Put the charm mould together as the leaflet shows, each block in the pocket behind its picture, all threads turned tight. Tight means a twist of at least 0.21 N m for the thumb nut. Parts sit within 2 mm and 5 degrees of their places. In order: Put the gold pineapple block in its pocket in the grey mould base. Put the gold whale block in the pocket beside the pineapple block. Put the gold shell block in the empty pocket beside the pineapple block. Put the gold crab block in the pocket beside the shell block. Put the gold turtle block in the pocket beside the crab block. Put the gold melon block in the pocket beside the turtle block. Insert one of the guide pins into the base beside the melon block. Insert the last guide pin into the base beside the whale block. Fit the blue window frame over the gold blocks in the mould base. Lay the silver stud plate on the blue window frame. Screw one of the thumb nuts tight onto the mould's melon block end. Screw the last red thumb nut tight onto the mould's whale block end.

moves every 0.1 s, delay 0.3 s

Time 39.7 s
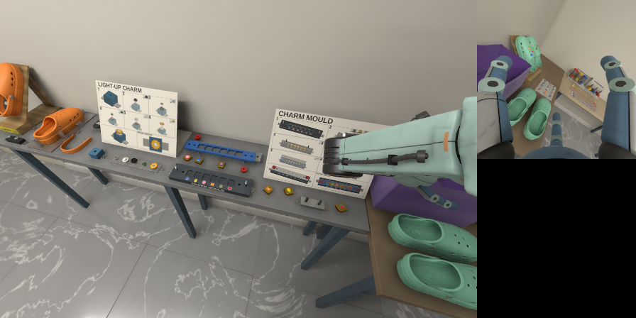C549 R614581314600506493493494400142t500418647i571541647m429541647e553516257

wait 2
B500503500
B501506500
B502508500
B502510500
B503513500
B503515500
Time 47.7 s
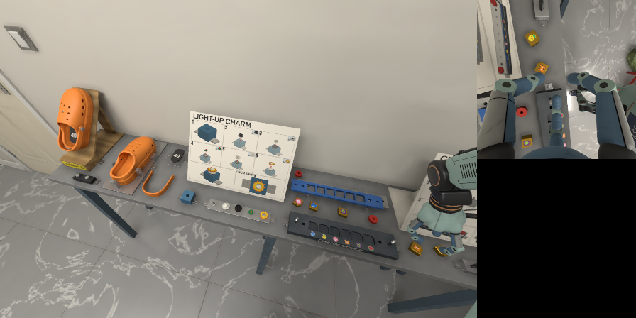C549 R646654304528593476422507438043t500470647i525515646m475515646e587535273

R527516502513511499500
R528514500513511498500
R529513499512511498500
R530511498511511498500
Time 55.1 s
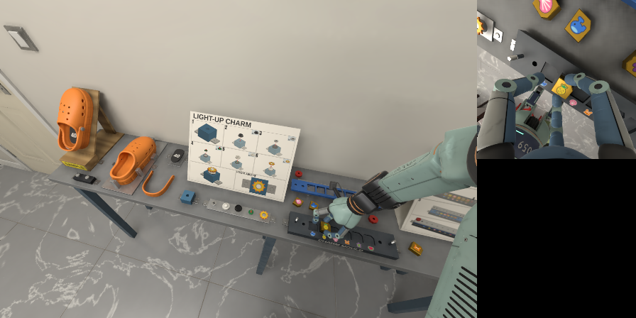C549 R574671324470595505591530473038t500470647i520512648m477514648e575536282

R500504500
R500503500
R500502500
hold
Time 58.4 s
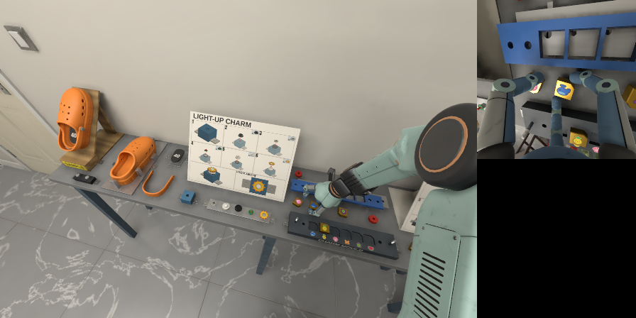C549 R572678350479595523566531432048t500468647i528516646m473516647e571545291

hold
Ri493497500m508496498
Ri490496499m510496497
Ri488496498m513496495
Ri486495496m515497494
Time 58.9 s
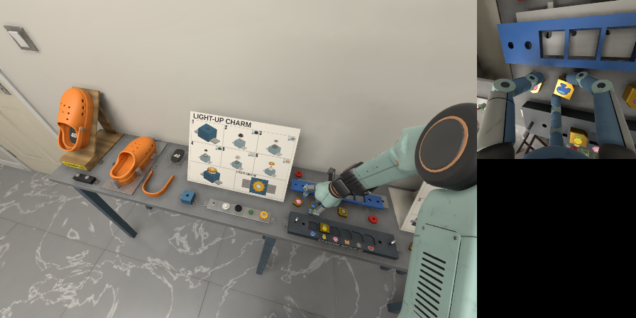C549 R572678349479595523566531432041t500468647i523513647m477512648e571545291

Ri485497494m516500494
Ri485499495m518502494
hold
hold
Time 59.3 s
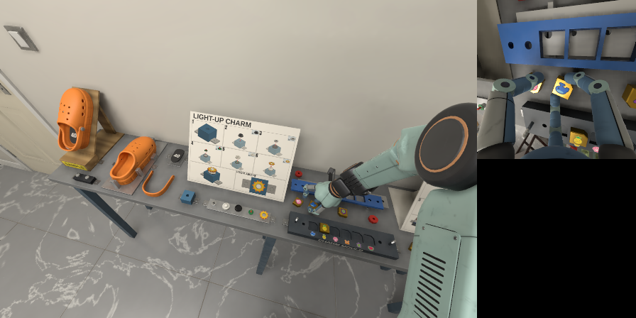C549 R572678350479595523566531432038t500468647i522511648m478510647e571545291

R500488499500499499500
R499475495501497497500
R493470482503495491500
R488474468504493487500
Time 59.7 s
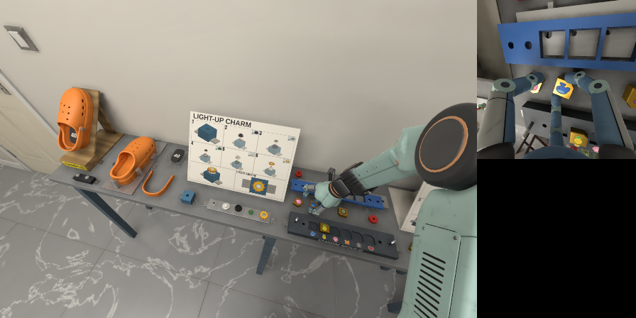C549 R572678350479595523566531432038t500468647i523511648m479512647e571545291

R487485459500491497500
R489498459495490510500
R492507469495492511500
R495511482497495506500
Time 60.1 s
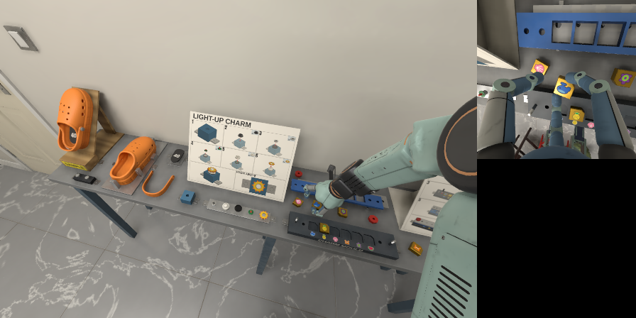C549 R569667342489596525574525438039t500468647i523512649m479512647e565533281

R496508491
R498503497
hold
R501500500
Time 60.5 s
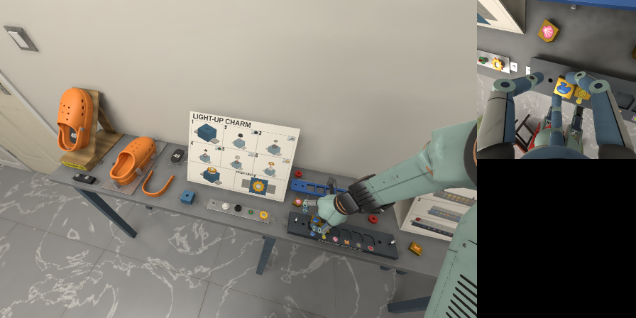C549 R565669328475595519578531446039t500468647i523512649m479512647e568532279

hold
hold
R500501499501498500500
R499503498504495499500
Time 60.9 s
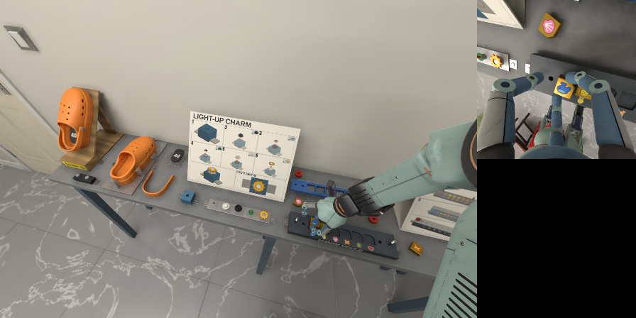C549 R565669327475595518578531446039t500468647i523512649m479512647e568532279

R499504497505493497500
R499505497504494498500
R500505499
R501504500
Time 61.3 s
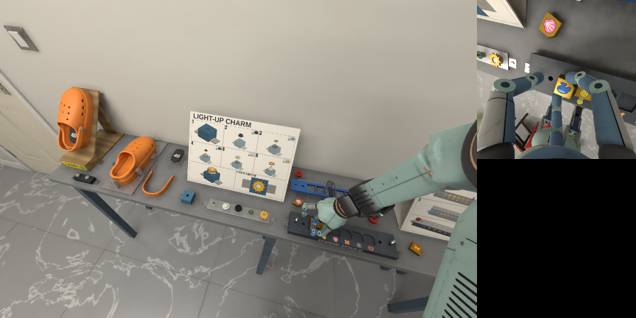C549 R565670327475595520580532449039t500468647i523512649m479512647e568532280

R500504500
R500504500
R500504500
hold
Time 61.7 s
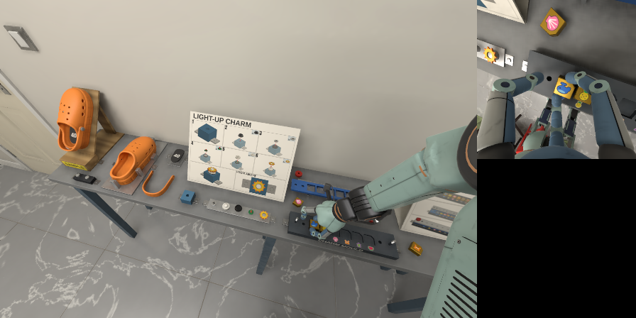C549 R565672327475594522583532455039t500468647i523512649m479512647e569533281

hold
Ri495500497m501499500
Ri494501497m501498499
R500501500m502498499
